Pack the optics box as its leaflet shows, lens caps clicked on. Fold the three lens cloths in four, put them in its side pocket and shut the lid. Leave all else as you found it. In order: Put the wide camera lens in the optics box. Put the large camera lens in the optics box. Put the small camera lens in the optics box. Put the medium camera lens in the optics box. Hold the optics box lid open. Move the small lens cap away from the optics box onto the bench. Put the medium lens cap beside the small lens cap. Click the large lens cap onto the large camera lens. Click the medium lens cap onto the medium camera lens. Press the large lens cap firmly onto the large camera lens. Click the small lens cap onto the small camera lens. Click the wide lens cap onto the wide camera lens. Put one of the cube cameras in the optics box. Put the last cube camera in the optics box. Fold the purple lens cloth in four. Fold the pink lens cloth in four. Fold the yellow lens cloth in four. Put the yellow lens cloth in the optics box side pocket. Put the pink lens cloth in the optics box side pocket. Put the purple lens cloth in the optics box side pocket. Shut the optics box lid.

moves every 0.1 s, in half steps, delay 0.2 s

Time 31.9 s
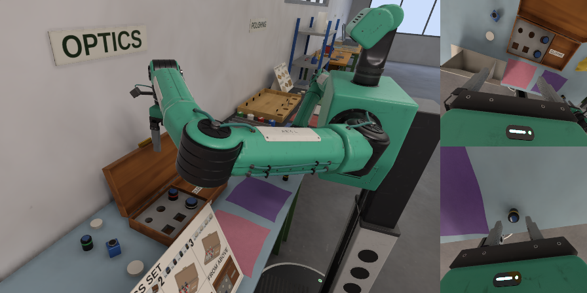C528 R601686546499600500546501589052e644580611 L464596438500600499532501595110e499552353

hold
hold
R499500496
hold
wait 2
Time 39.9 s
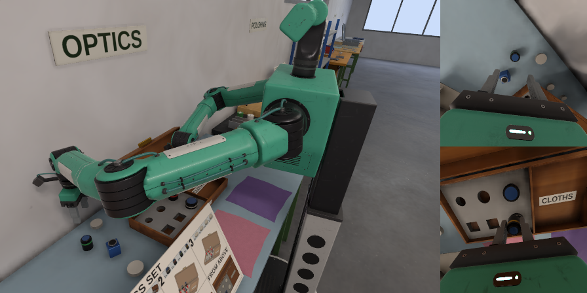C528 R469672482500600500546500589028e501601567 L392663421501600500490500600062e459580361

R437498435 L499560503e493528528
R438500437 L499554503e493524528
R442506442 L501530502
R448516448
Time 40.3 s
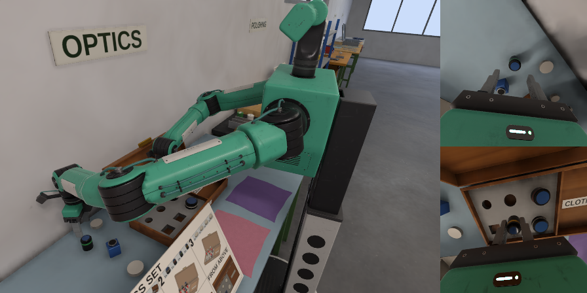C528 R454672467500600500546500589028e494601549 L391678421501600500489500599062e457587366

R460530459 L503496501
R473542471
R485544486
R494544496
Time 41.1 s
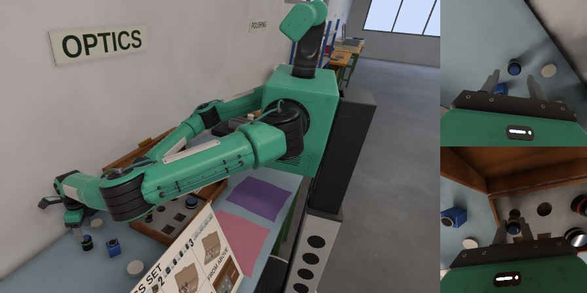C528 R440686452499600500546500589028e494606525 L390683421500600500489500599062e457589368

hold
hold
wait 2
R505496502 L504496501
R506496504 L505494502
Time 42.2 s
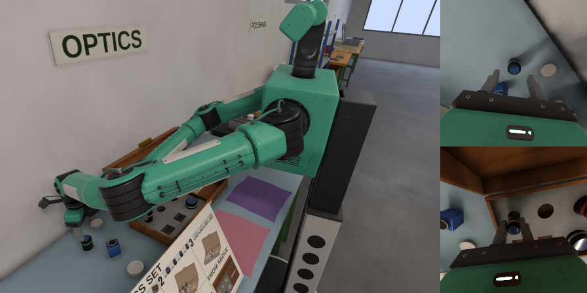C528 R440689453500600500546500589028e494608525 L391682421500600500489500599062e457589368

R499502509 L501542504
R501502504 L501538504
R503500501 L501534504
L503528501
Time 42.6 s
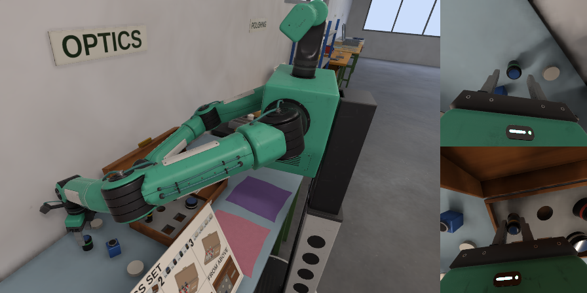C528 R439689454500600500546500589028e494608525 L390689421500600500489500599062e457592370

L504516499
hold
hold
hold
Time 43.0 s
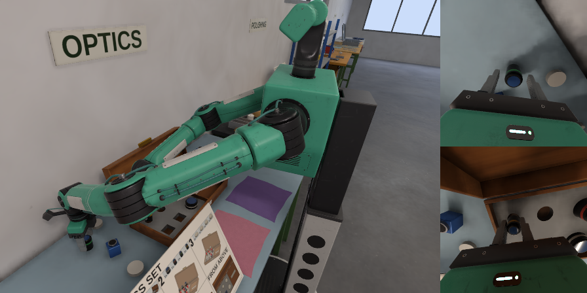C528 R439690454500600500546500589028e494608525 L390696422500600500489500599062e457596373

L503496501500500500460
R502500499 L503496501500500500460
R502504499 L503496501500500500460
R504508501 L503498501500500500490
R504512501 L503498501501500502490
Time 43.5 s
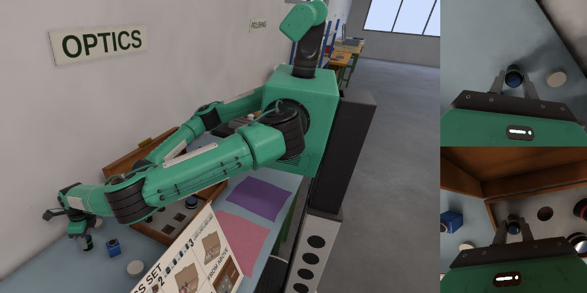C528 R439690454500600500546500589028e494608525 L390695422500600500489500599036e457596373

R503514501 L503498501501500502490
R504514501
R503512501
hold
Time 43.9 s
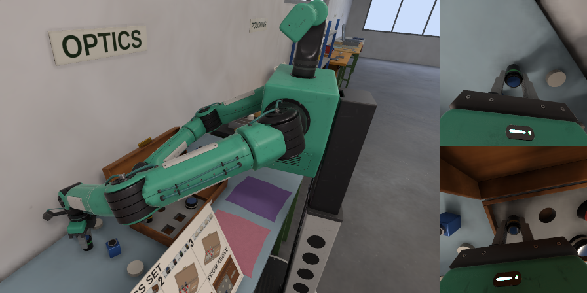C528 R439693454499600500546500589028e495609524 L390695422500600500489500599036e457596373

hold
hold
R503498501500500500514
hold
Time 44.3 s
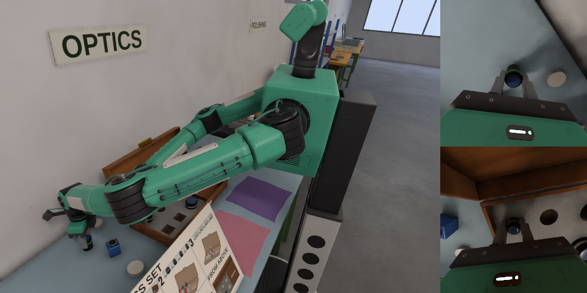C528 R439695454500600500546500589028e495610523 L390695422500600500489500599036e457596373

hold
hold
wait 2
R505466502 L503490501
R508436506 L503480501
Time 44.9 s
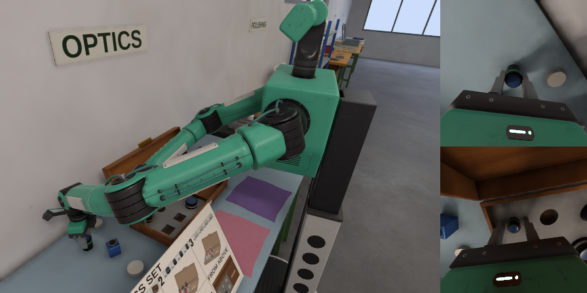C528 R439695454500600500546500589042e495610523 L390695422500600500489500599036e457596373

R510428511 L504464501
R514434516 L508452499
R519440523 L514442497
R520446533500500500508e497482547 L520440495
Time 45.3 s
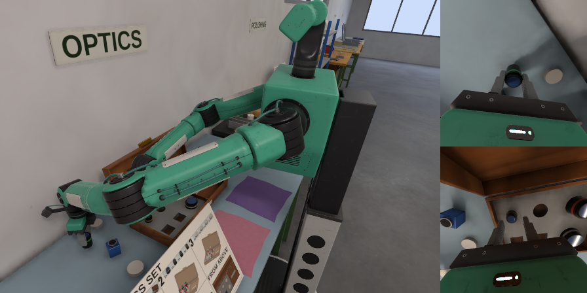C528 R441683455499600500546500589042e493605528 L390691421500600500489500599036e457594371

R521450550e502486561 L527444493
R525454566499500498508 L538452493
R525460578 L555462494497504499500
R524462583500500500508 L568472494497508499500
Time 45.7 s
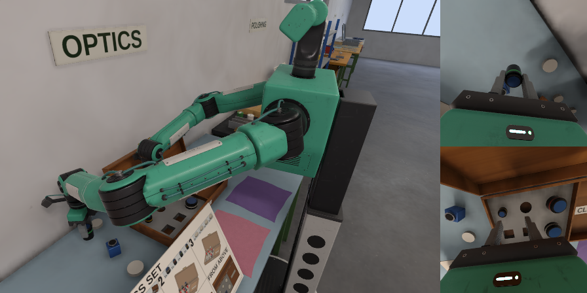C528 R445671464499600500546500589056e492600541 L395679420499600501489499599036e459587363

R525462586 L579480490500510500500
R525460586500500500508 L585486490502512499500
R527460586 L584490499499512498500e521486468
R527462586501500497507 L576492512499510498500
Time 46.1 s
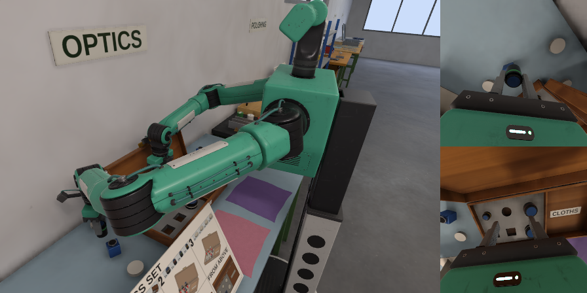C528 R449663482499600500546501589072e495595560 L410674418499600500495500600036e464583353

R523464587 L564494533500508500500
R523464585500500500508 L555496549500506500500
R525460585 L549498563500506500500
R524458583500500500506 L544498572499506498500
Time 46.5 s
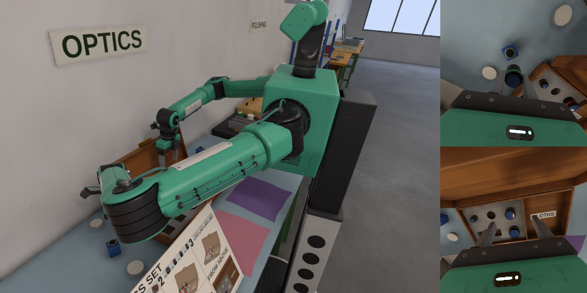C528 R454655501500600500546500589087e502590578 L425673423500600500502500600036e468581347

R520458578503500501500 L540498575500506500500
R516456573504500505505 L541500577500506500500
R516454571504500507500 L543500576500506500500
R515454569505500509506 L540500575500506500500e469508559
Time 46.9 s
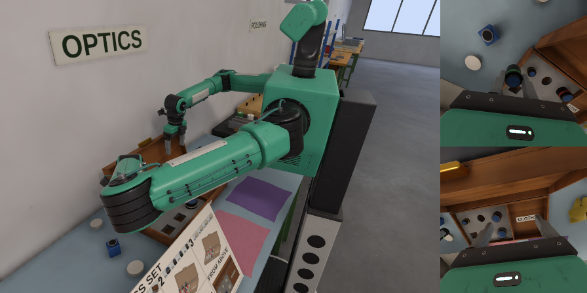C528 R459646519498600501546500589099e512584593 L434673439500600500507500600036e463584355

R515454569505500509500 L540498575502506499500
R513454569504500507505 L540500575500506500500
R514454567504500507500 L539506569500506500500
R513456561504500507500 L532514563500506500500
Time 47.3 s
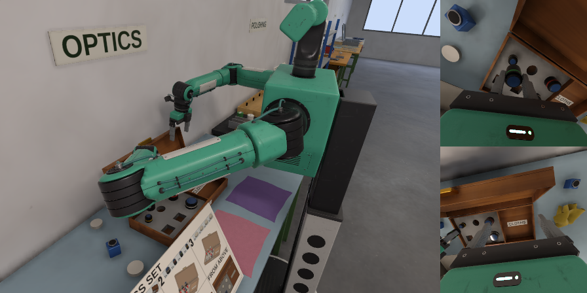C528 R461635534491600504546500589110e522578604 L443673455500600500511500599036e457586367

R509474537 L523524549
R504490511 L514532535
L506536519
L503536508
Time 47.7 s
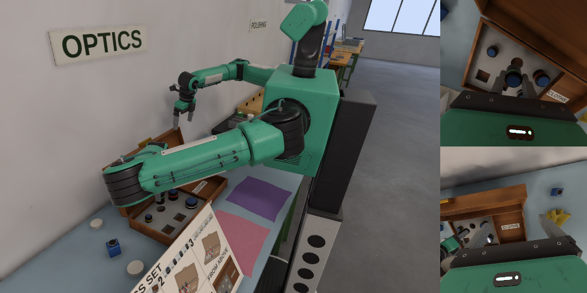C528 R463629545488599506546500589110e531573611 L449678468500600499514500599036e453591380

R503500497501500502500 L503534503
R504498499 L503528501
L502514499
L502504499
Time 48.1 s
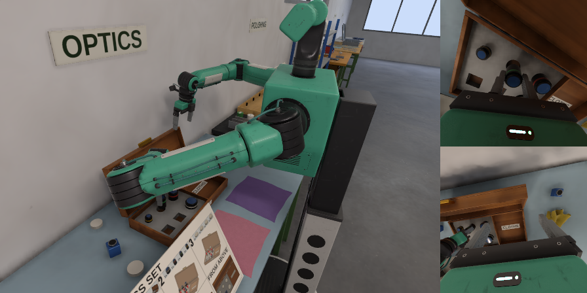C528 R463629545487599506546500589110e531573611 L449686470500600500514500599036e453596384

hold
hold
hold
hold
hold
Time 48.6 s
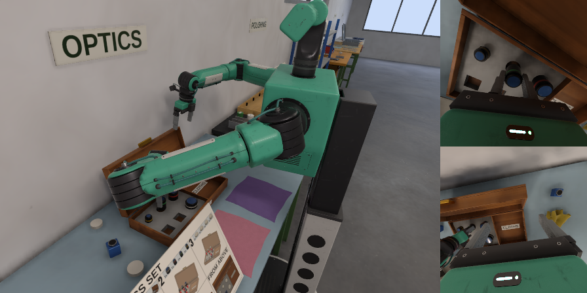C528 R463628545487599506546500589110e532573611 L449687470500600500514500599036e453597384

R501500497 L501498497
hold
L501498497
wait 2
L496500499
L491502499
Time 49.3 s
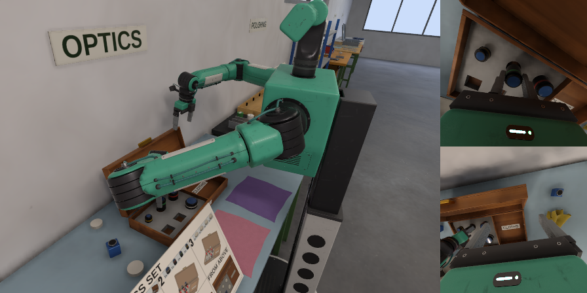C528 R463629545487599506546500589110e531573611 L449687470500600500514500599036e453597384

L496502499
hold
hold
hold
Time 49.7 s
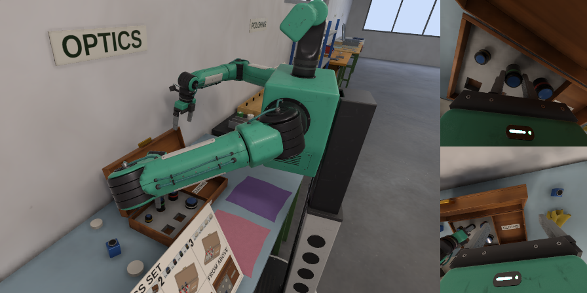C528 R463629545487599506546500589110e531573611 L448688470500600500514500599036e453597384

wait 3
L501500497
L501502497
L502506499
L502510499
L502512499
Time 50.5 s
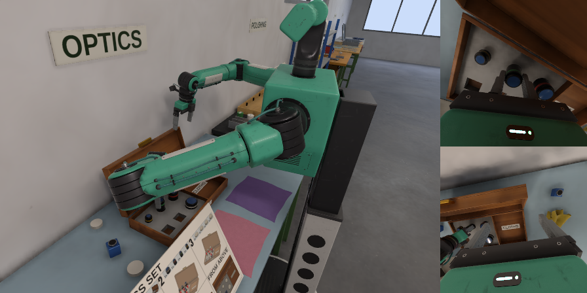C528 R463629545487599506546500589110e531573611 L448689470500600500514500599036e453597384

L500514500
L500516500
L502514499
L502508499
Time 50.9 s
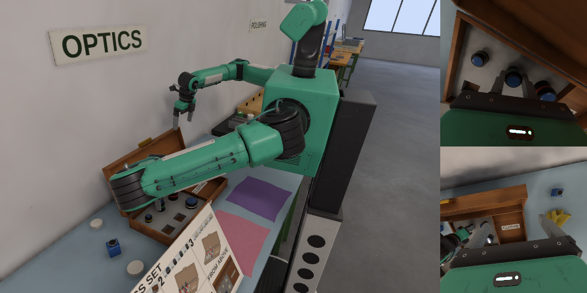C528 R463629545487599506546500589110e531573611 L448692470500600500515500599036e454599385

hold
hold
L501500497500500500516
hold
L501498497
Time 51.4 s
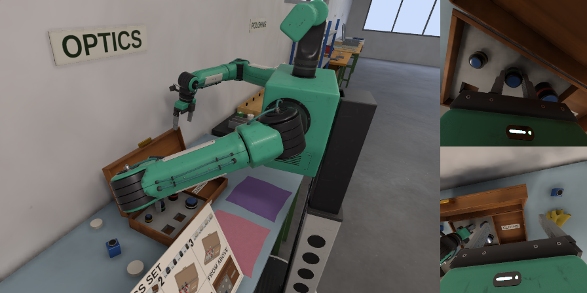C528 R463629545487599506546500589110e531573611 L448694470500600500515500599036e454600386

hold
hold
L502498499
hold
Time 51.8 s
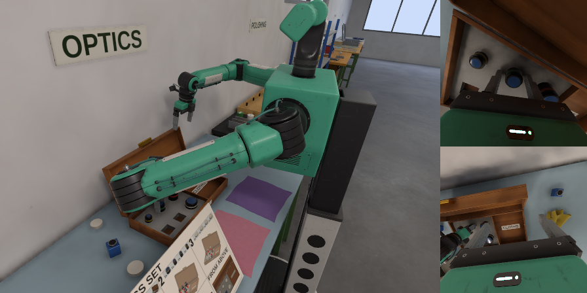C528 R463629545487599506546500589110e531573611 L448694470500600500515500599052e454600385

hold
L501462496
L501426489
L497418478
L492428465500500500503
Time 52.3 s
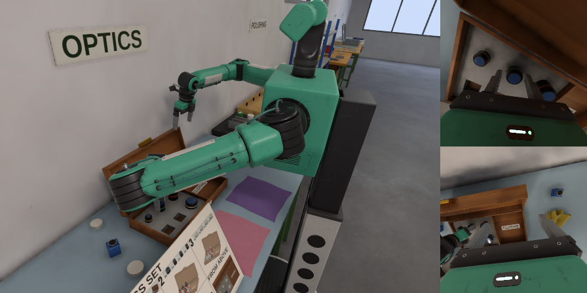C528 R463629545487599506546500589110e531573611 L447688469500600500514500599052e454598384

L480444448500498500500
R501498497 L470462432500496500505
L466478421500496500500e519470438
L463488417500496500500
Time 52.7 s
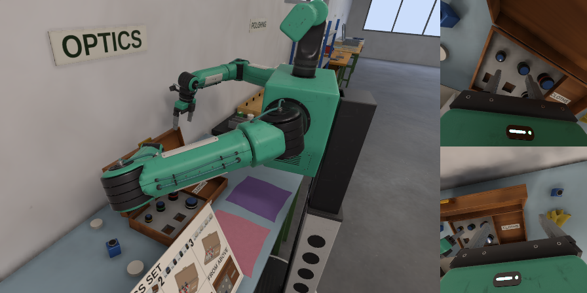C528 R463629545487599506546500589110e531573611 L444674460500600500513500599058e454589374

L461492416500496500500
R499498498 L461492416500496500505
R480492484 L458490415500496500500
R459484466 L459492417500496500503
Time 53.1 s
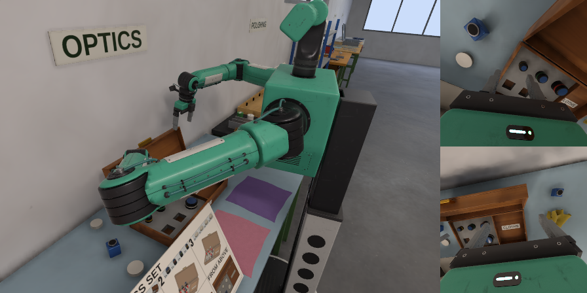C528 R463629545487599506546500589110e531573611 L436672442500600500510500599063e460584360

R449480456 L456494422498496501500
R449480456 L455494431498494501500
R450482458500502500500 L451492449500494500500
R450482460 L448492465501492502500
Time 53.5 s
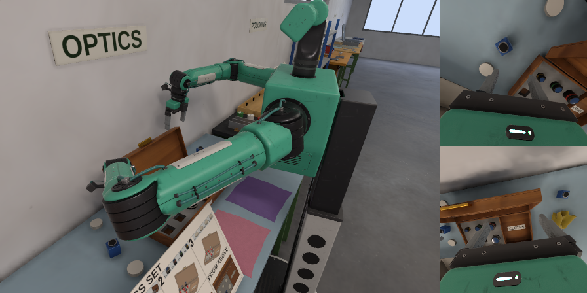C528 R454626537487599506546500589110e523572605 L426670424500600500507500600066e467581349

R453484461 L444492479501492502500
R455488461 L440492487500492500503e479496526
R458494457 L439494489498492501500
R460502457 L446494489498494501500
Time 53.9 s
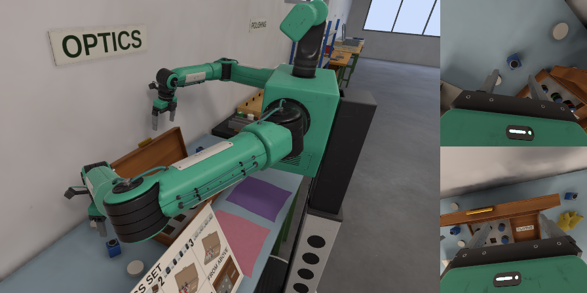C528 R442622528488599507546500589110e512570595 L414669416500600501501499600066e468581347

R464508455 L470496493
R465510453 L493496498501498502500
R467510454 L503496501
R469508458
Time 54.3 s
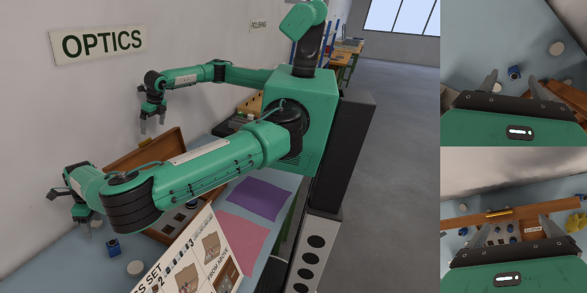C528 R433624517488599507546500589110e503570584 L404669414501600500498500600069e465580352

R481504475
hold
hold
R505498502
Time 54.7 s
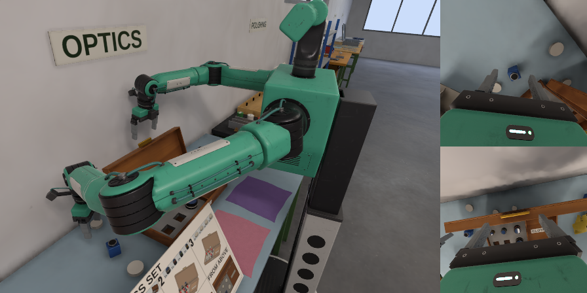C528 R427625510488599507546500589110e498571574 L404669414500600500497500600069e465580351

hold
hold
hold
hold
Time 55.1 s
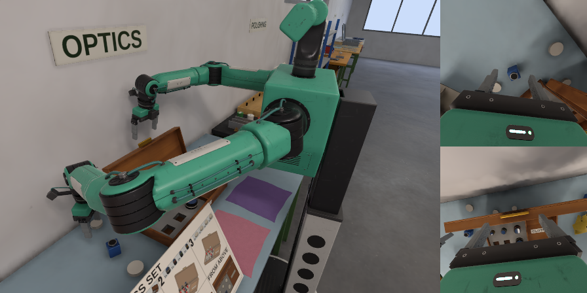C528 R427625510488599507546500589110e498571575 L404669414500600500497500600069e465580351

hold
hold
R503498503
R504498505 L503496503
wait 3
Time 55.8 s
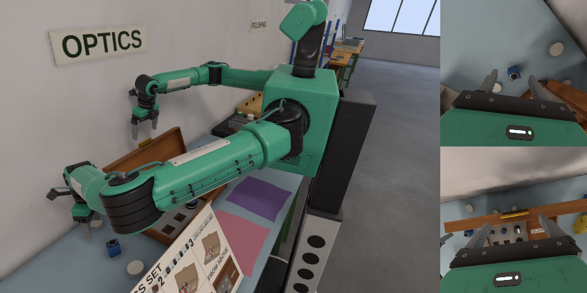C528 R427626510488599507546500589110e498571575 L404669414500600500497500600069e465580351

R501514504500500500496
R500532506500500500491
R498540507
R498540507
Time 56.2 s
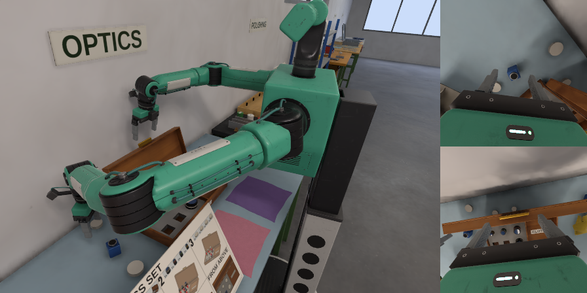C528 R427628511488599507546500589101e498572575 L404668414500600500497500600069e465580351

R499532504
R501524502
R503514501
hold
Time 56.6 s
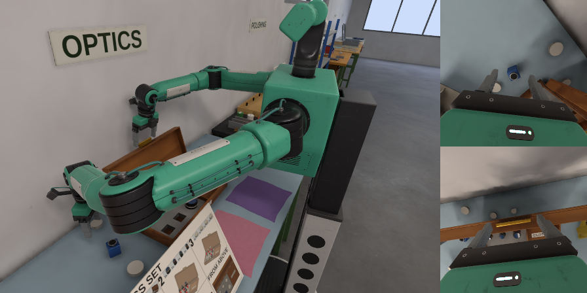C528 R426636512488599507546500589101e498576575 L404669414500600500497500600069e465580351

hold
R503496503500500500460
R503498503500500500460
R503498501500500500460
R503498503500500500460
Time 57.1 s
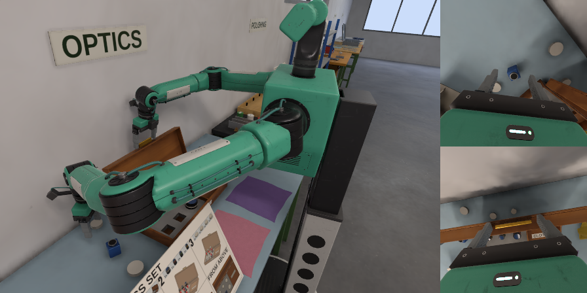C528 R426637512488599507546500589100e498577575 L404668414500600500497500600069e465580351

R504498501500500500490
R504498501500500500490
R504498501500500500490
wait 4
R516494497501500502500
R528488488502500506500
R540484482503500508500
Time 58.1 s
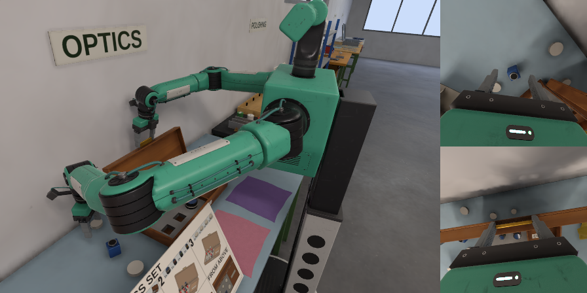C528 R426637512488599507546500589079e498577575 L404669414500600500497500600069e465580351

R549482477503500508500
R557484474503500508500
R560488471503500508500
R562492470503500509500
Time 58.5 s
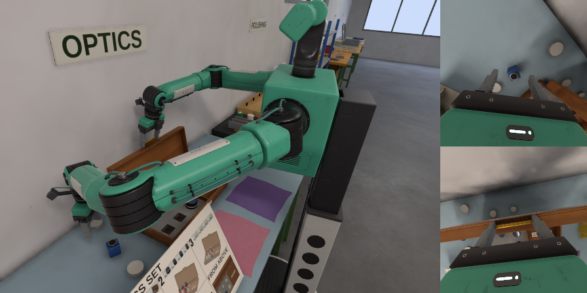C528 R433634508482598510546500589080e499575577 L404669414500600500497500600069e465580351

R560496471503500509500
R557500474503500508500
R553502476503498508500
R546504480503500508500
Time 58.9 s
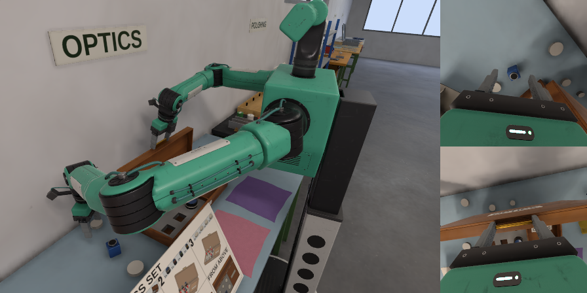C528 R446632502474596514547500589080e500574578 L404668414500600500497500600069e465580351

R537504483502500506500
R523502492
R510500499
hold
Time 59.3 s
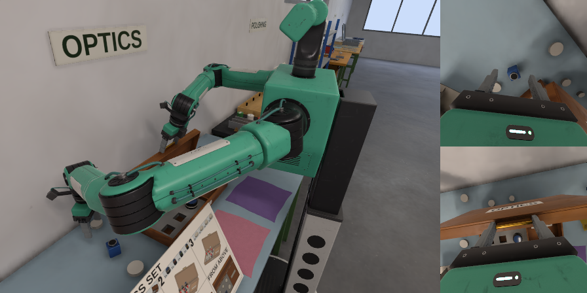C528 R455633497469594517546500589080e499574576 L404669414500600500497500600069e465580351

hold
R523504492501500504500
R544512481503500508500
R559518474503500509500
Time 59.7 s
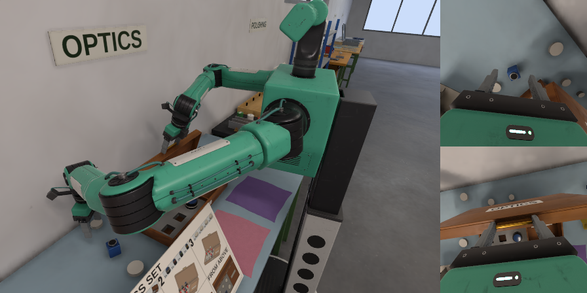C528 R456633496468593517546500589080e499574576 L404669414500600500497500600069e465580352

R564524470503500509500
R564530470504500511500e487530468
R562534470504500511500e487536462
R560540471504498511500e485524456
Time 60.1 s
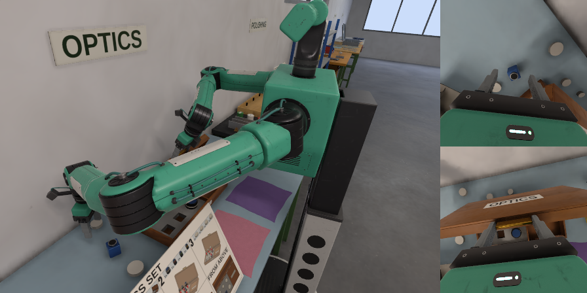C528 R469638490461590521547500589080e496576571 L404669414500600500497500600069e465580351

R556542472504500511500e479500446
R553546476504500511500e478492442
R551550476504500511500e478492436
R546550480504500511500e482500434
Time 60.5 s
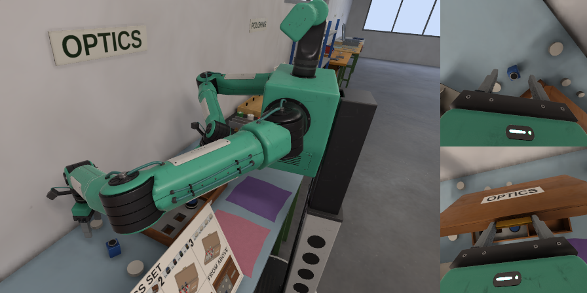C528 R481647483453585525546500589080e492580560 L404668414500600500497500600069e465580352

R538546483503500509500e485496431
R533542486503500508500e491506442
R528536488503500508500e497526461
R523530492502500506500e501530472
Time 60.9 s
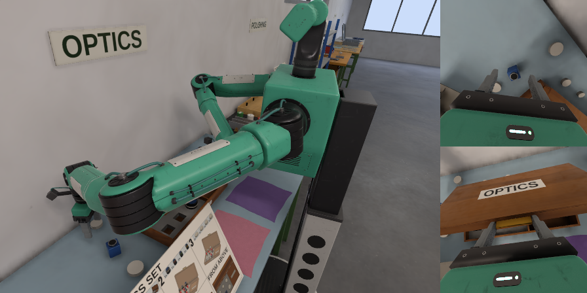C528 R489658479446579528546500589080e488580544 L404669414500600500497500600069e465580352

R519524494501500504500
hold
R508500499
hold
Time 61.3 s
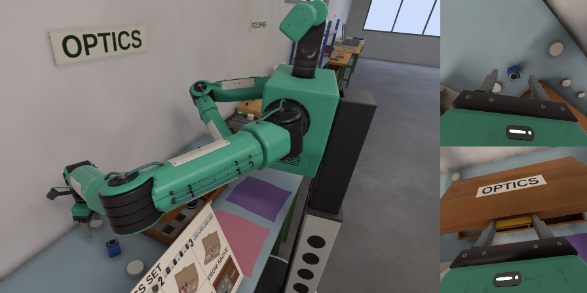C528 R493665477443576530546500589080e488585536 L404669414500600500497500600069e465580352

hold
L500502538500506500495
L496506575500514500491
L493508589500516500500
L494508589500514500495
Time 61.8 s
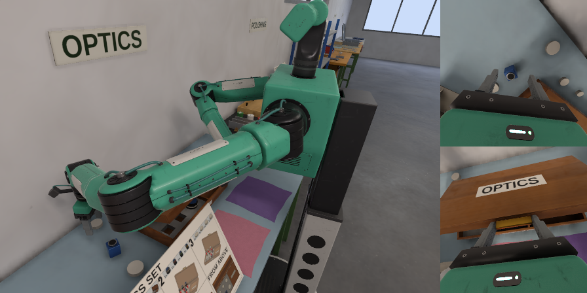C528 R493665477443576530546500589080e488585536 L403669420500600500501500600060e463581354

L499508585500514500500
L505508583498514501500
L517508581499512503500
L527508579501510502500e481510557
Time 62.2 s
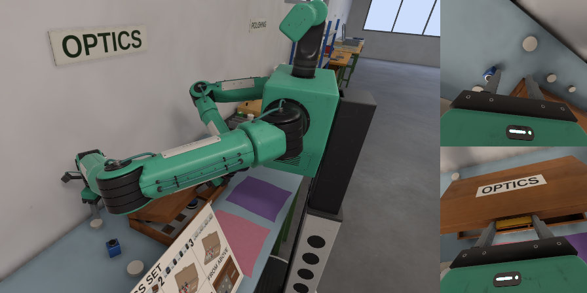C528 R493665477443576530546500589080e488585536 L401672439501600500512500599055e456584368

L535508577500506500500e485506554
L539506577500506500500
L541506577500506500500
L541506577500506500500
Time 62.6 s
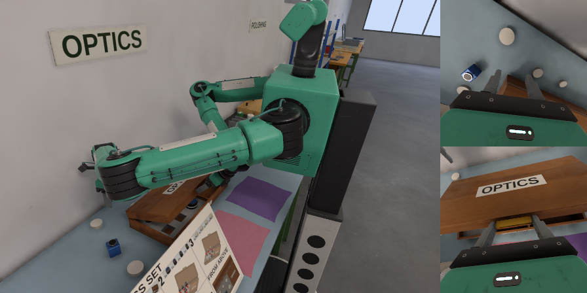C528 R493665477443576530546500589080e488585536 L407674456500600500519500598055e452586380

L541506577500506500500
L541506577500506500500
L541508577501508502500
L540508575501508502500
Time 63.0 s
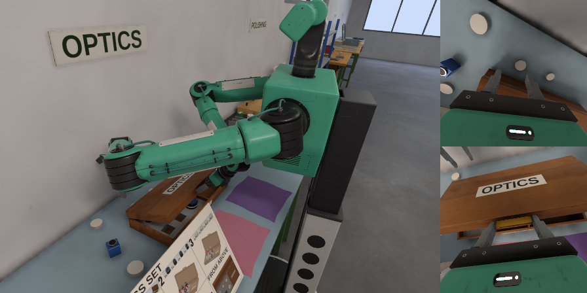C528 R493665477443576530546500589080e488585536 L415676473500600499523500597055e450588392

L542508574500506500500
L540508575500506500500
L539510571500506500500
L534516562500506500500
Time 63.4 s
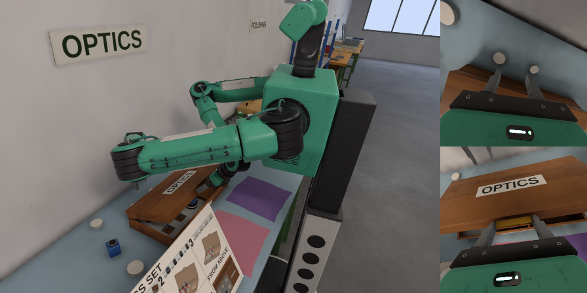C528 R493665477443576530546500589080e488585535 L423678490500600500528500596055e449591405

L525524548
L519532536
L515540525
L510540516
